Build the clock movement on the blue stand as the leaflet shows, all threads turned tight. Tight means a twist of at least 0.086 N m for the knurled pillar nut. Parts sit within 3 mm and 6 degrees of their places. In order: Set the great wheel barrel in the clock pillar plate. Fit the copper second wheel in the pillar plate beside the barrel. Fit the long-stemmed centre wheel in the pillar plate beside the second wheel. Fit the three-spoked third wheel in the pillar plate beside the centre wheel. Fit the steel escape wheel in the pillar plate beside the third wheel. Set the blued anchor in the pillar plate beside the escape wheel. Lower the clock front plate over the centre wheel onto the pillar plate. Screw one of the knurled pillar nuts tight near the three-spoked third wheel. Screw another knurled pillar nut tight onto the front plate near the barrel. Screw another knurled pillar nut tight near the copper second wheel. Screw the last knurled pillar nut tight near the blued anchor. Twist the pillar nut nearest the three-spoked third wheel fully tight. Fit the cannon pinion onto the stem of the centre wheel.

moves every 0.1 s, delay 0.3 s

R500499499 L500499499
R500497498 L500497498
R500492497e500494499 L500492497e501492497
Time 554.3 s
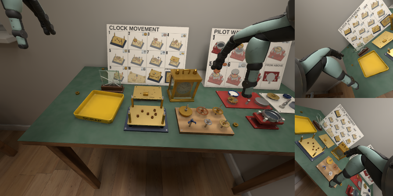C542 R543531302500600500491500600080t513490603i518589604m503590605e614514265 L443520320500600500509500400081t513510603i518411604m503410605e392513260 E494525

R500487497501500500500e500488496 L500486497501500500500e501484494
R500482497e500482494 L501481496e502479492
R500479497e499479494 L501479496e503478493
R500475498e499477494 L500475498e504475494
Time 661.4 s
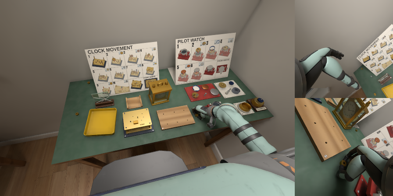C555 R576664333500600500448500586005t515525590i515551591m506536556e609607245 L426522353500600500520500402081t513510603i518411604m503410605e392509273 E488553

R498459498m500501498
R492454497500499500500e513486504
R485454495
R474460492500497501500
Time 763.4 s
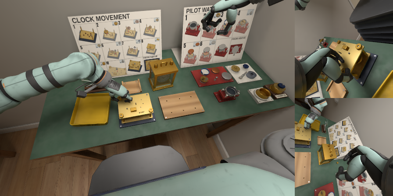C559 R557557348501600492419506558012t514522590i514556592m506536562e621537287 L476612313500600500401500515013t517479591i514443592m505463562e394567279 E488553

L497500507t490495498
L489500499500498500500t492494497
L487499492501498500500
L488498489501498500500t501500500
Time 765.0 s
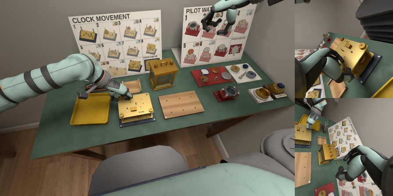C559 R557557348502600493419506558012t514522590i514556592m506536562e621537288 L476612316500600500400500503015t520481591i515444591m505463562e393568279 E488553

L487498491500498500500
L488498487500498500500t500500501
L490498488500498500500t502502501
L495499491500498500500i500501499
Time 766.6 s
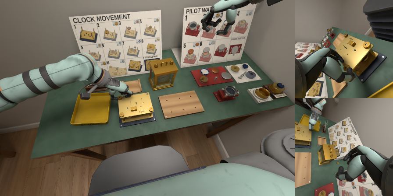C559 R557557348502600493419506558012t514522590i514556592m506536562e621537289 L476612318500600500400500491016t522482592i514443591m505463562e393567279 E488553

L492498486500498500500t503501501
L496499490500498500500i500502500
L510500496500498500500e506506504
L523499501500498500500i501504499
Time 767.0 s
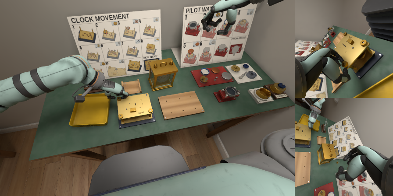C559 R557557347501600492419506558012t514522590i514556592m506536562e620537287 L471612315500600500401500488011t511476589i514442592m505463562e387566273 E488553

L516499504500498500500
L503499506500498500500i500501500
L497498507500498500500i500499500
L495498509
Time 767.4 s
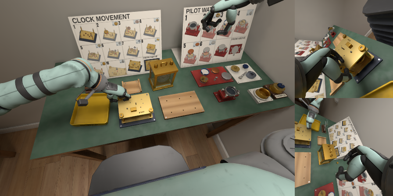C559 R557557348502600492419506558012t514522590i514556592m506536562e621537287 L476612313500600500401500485012t514478590i514443592m505463562e390568275 E488553

L496499508501499500500t495498499
hold
hold
Lt492496498
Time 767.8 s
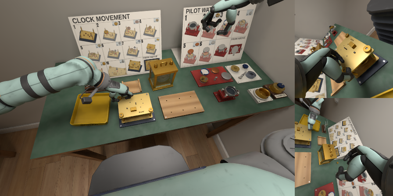C559 R557557348501600493419505558012t514522590i514556592m506536562e621537288 L476612316500600499402500482014t520480591i515443591m505463562e391568277 E488553

Lt492495497
Lt493495497
hold
Lt499495498
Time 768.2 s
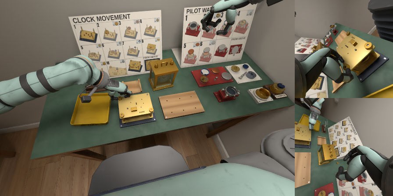C559 R557557348502600492419506558012t514522590i514556592m506536562e621537288 L475612317500600500402500481015t517480592i515443591m505463562e391568276 E488553

Lt502495498
L502498499t503495498
L503498503500499500500t504495498
L502498505500498500500t505495498
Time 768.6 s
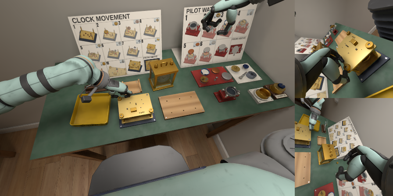C559 R557557348502600492419506558012t514522590i514556592m506536562e621537287 L475612317500600500402500481013t508479590i515443591m505463562e391568276 E488553

L494498499500498500500t506496498
L486498491500498500500t506497499
L486499486500498500500t506499500
L490498485500498500500t505501501
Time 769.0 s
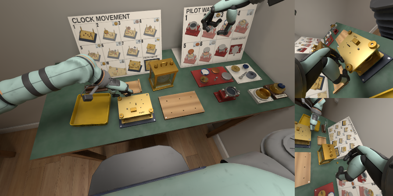C559 R557557348502600492419506558012t514522590i514556592m506536562e621537287 L476612319500600500402500480010t510476589i515443591m505463562e392568277 E488553

L494498488500498500500t500503502
L499499491500498500500t498504502
L513500497500498500500i500505499
L522499503500498500500i500504499
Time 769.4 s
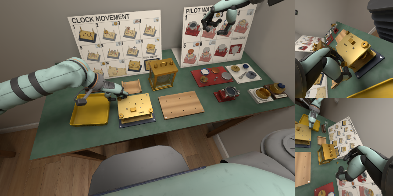C559 R557557348501600492419506558012t514522590i514556592m506536562e621537287 L471612315500600500403500477010t516474589i514440592m505463562e387567272 E488553

L514499506500498500500i500501500
L501499506500498500500
L495498507500498500500
L495498509501498500500
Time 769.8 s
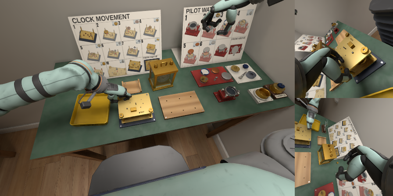C559 R557557348502600492419506558012t514522590i514556592m506536562e621537287 L476612314500600500403500474012t514478591i514444591m505463562e389568275 E488553

L497499512501498500500t495498499
L498499513500498500500
L493500505
L490500494500499500500t492494496
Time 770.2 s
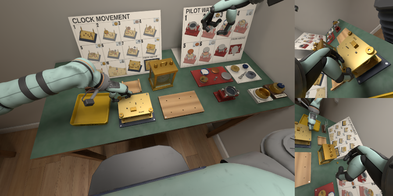C559 R557557348501600493419505558012t514522590i514556592m506536562e620537288 L476612317500600500404500471014t520480592i514444591m505463562e390568276 E488553

L491498487500498500500t497497498
L493497484500498500500t500499500
L495498485500498500500t503501501
L500499490500498500500t502501501
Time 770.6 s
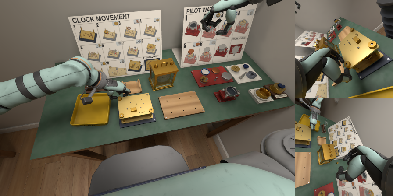C559 R557557348501600492419506558012t514522590i514556592m506536562e621537287 L473612317500600500405500469012t513478590i514444591m505463562e388567273 E488553

L512500499500498500500
L521500506500498500500i500502499
L514499508500498500500
L501498506500498500500
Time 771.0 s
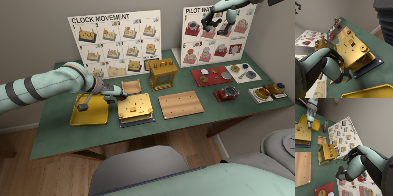C559 R557557348501600492419505558012t514522590i514556592m506536562e620537287 L471612313500600500406500466013t514477590i514440592m505463562e385567271 E488553

L494498506501498500500
L493499509501498500500
L496499512500498500500t495498499
L497499512500498500500t494497499
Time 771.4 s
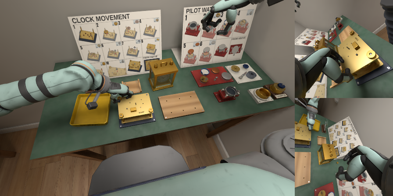C559 R557557348501600492419506558012t514522590i514556592m506536562e620537287 L477612315500600500407499463014t517480591i514443591m505463562e389568275 E488553

L493500504t492495497
L490500493500499500500t493494497
L492498486500498500500t497496498
L495497483500498500500t501500500
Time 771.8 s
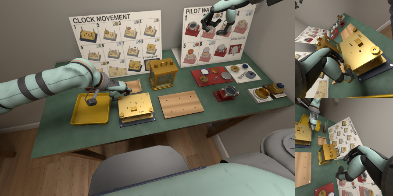C559 R557557348502600493419506558012t514522590i514556592m506536562e621537289 L475612319500600500408500460016t520482592i514443591m505463562e390567277 E488553

L496498485500498500500
L500499490500498500500t502502501i500502500
L512500500500498500500t501501501
L521500508500498500500i501503499
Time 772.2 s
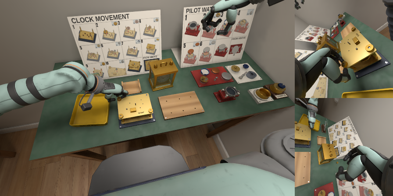C559 R557557348501600492419506558012t514522590i514556592m506536562e620537287 L471612314500600500410500457011t512476589i514441592m505463562e385567271 E488553

L513499509500498500500
L500498507500498500500i500500499
L493498506500498499500i499500500
L492499508501498499500
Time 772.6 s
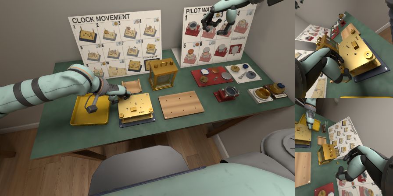C559 R557557348502600492419506558012t514522590i514556592m506536562e621537288 L477612314500600500411500454012t514478591i514443592m505463562e389568274 E488553

L494499512501498500500t495497499i500500501
L495499512500498501500
L491500504500498500500t493495497
L490500493500498500500t492493496
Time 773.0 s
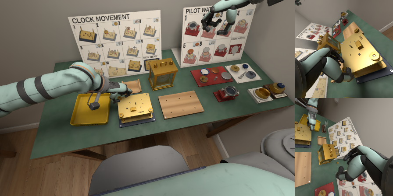C559 R557557348501600493419505558012t514522590i514556592m506536562e620537288 L476612317501600500413500452014t520480591i514444591m505463562e389568275 E488553

L493499486
L496498483500498500500t499500500
L498498484t502501501
L502498489500498500500i500502499
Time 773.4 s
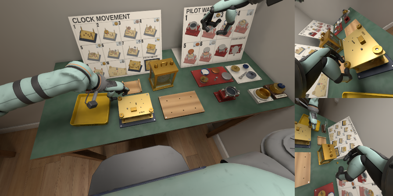C559 R557557348502600492419506558012t514522590i514556592m506536562e621537287 L472613317500600500414500449012t514478590i514444592m505463562e387567272 E488553

L512499501500498500500t502501501
L520499510500498500500
L512499511500498500500
L499499507500498500500
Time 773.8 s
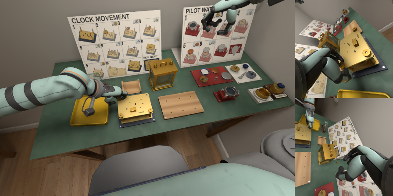C559 R557557348501600492419505558012t514522590i514556592m506536562e620537287 L472612312500600500416500446012t514477590i514441593m505463562e385567270 E488553

L492498505501498500500
L491499507501498500500t497499500
L493499511t494499499
L493500511500498500500t494498499
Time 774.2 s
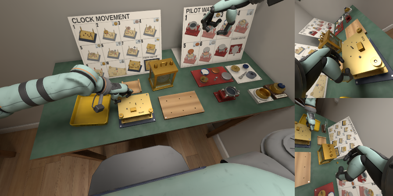C559 R557557348501600492419506558012t514522590i514556592m506536562e620537287 L477612316500600499417500444013t516479591i514443592m505463562e389568275 E488553

L490500503t492495498
L490501493500498500500t492494497
L494499486500498500500t493495497
L497497483500498500500t499499500
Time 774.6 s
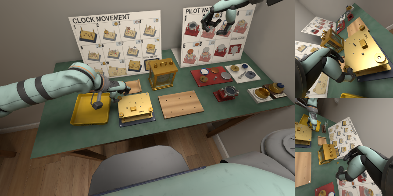C559 R557557348501600493419505558012t514522590i514556592m506536562e620537289 L474612320500600500419500441017t521482592i514443592m505463562e389568276 E488553

L500497484t501501501
L503499489500498500500
L512500502e512508510
L518499512500498500500i501504499e519509517
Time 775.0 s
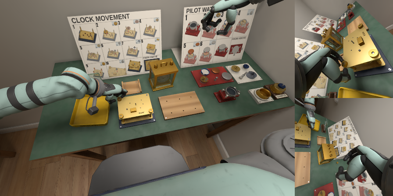C559 R557557348501600492419506558012t514522590i514556592m506536562e621537286 L472612314500600500421500438011t511476589i514441592m505463562e385568270 E488553

L510499512500498500500i500501500
L498499507500498500500
L492498505500498500500i500499500
L491499505501498500500
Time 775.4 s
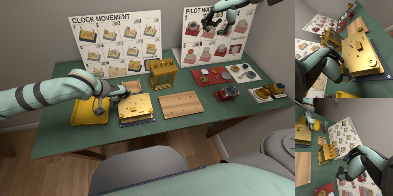C559 R557557348502600492419506558012t514522590i514556592m506536562e621537288 L477612315500600500423500436012t514478590i514443592m505463562e390570274 E488553

L493499505t495498499
hold
Lt493496498
Lt493496498
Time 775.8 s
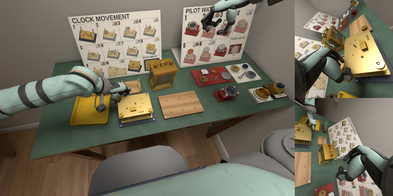C559 R557557348501600493419505558012t514522590i514556592m506536562e620537288 L475612317500600500425500434014t519480591i514443592m505463562e389570274 E488553

Lt492495497
Lt493494497
Lt493493497
Lt495493497
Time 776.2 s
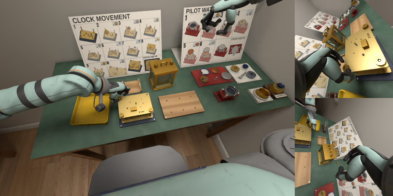C559 R557557348502600492419506558012t514522590i514556592m506536562e621537288 L475612318500600500425500434015t517481592i514443592m505463562e389570274 E488553

Lt497493496
Lt499492496
hold
L501498503
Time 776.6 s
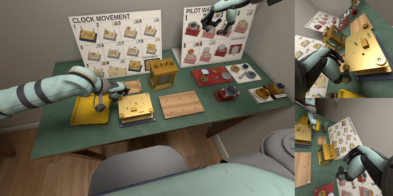C559 R557557348502600492419506558012t514522590i514556592m506536562e621537288 L475613318500600500425500434015t512480591i514443592m505463562e389570274 E488553

L500498507t500492496
L499498508t501491496
L496498498
L494498489
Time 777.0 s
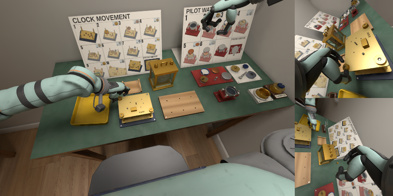C559 R557557348502600492419506558012t514522590i514556592m506536562e621537288 L474613318500600500425500434014t512480591i514443592m505463562e389570274 E488553

L496498484t502494498
L499498483t502497499
L500498485t502503502
L503499491t501506503
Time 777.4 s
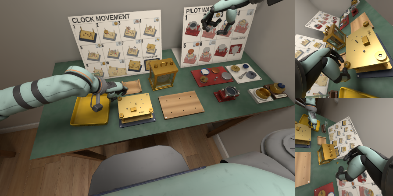C559 R557557348501600492419506558012t514522590i514556592m506536562e621537287 L472613317500600500425500434008t512474588i514443592m505463562e387569271 E488553

L513499504t501507503i501505499
L518499514i500503499
L509499511i500501500
L497498506
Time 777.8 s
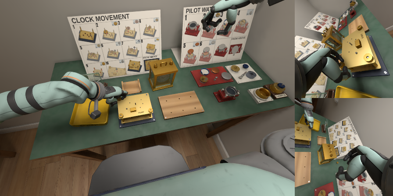C559 R557557348501600492419506558012t514522590i514556592m506536562e620537287 L472612312500600501425500434008t514472588i514440593m505463562e386570270 E488553

L491498504
L490499505t497499500
Lt495499500
hold
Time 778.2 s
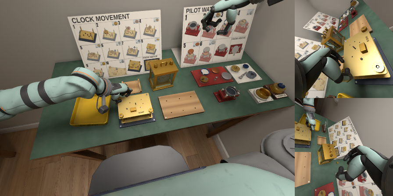C559 R557557348501600492419506558012t514522590i514556592m506536562e620537287 L477612316500600500425500434013t517479591i514444592m505463562e390570274 E488553

Lt493499499
Lt492499499
L495499502t491499499
L493500499t490498499
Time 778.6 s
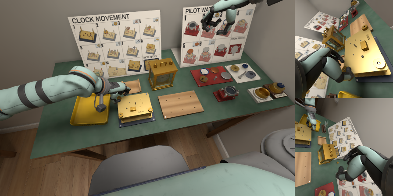C559 R556557348501600493419505558012t514522590i514556592m506536562e620537289 L475612318500600500425500434013t521479591i514444592m505463562e389570275 E488553

L491500497t489498499
Lt488499499
Lt491502500i500504500
L494499501500500500500t494503500i500505500
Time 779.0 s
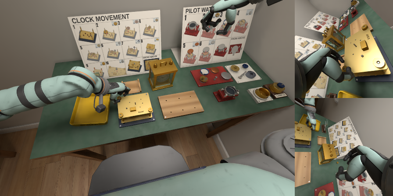C559 R556557348501600492419505558012t514522590i514556592m506536562e620537288 L474613317500600500425500434012t520478590i514444592m505463562e388570274 E488553

Lt496503501i501505500
Li501505500
Li501505500
Lt501496499i501504498
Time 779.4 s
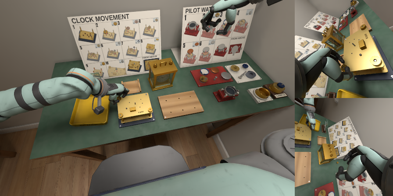C559 R556557348501600492419505558012t514522590i514556592m506536562e620537288 L473613316500600500425500434010t516477590i515446592m505463562e387570273 E488553

Lt501489495i502509494m500500498
Lt502483492i503514490m500500497
Lt502483491i503515489
Lt502484492i503515490m500500497
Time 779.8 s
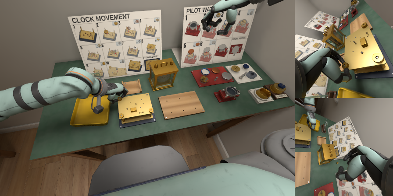C559 R557557348501600492419506558012t514522590i514556592m506536562e621537287 L473613316500600500425500434008t514478591i515450592m505463562e388569272 E488553

Lt502487494i503513493
Lm500500497
hold
L499499499500502500500t501490495i502511494m500500497
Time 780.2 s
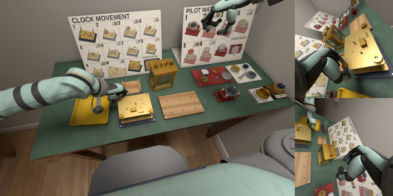C559 R557557348501600492419506558012t514522590i514556592m506536562e621537287 L473613316500600500425500434006t514475590i515450592m505463558e388570272 E488553

L499499499500508500500t501492496i502509495
L500498499500514500500m500500498
L500498499500517500500m500499498
L500498499500518500500
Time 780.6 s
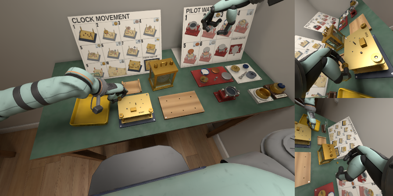C559 R557557348501600492419506558012t514522590i514556592m506536562e621537287 L473613316500600500424500435006t514475591i515450592m506463556e387569272 E488553

L501498498500518500500t500491496i502510495
L501498498500518500500i502511494
L501498497500519500500t500490496
L500499497500519500500t500489495i502512493
